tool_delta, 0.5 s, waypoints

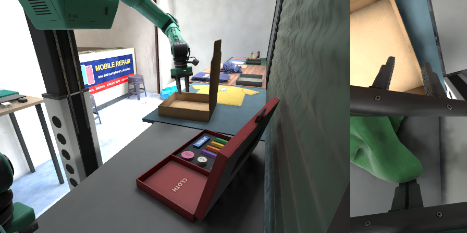R -299 397 195, -4 99 -11, -38 -11 -92, 2. L 42 288 995, 10 99 -10, -77 1 -64, 45. Base. Camera 448, 0 40 92, 100 1 0

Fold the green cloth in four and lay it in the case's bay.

R490437411524502507498 L500500500500500500500 B500500500
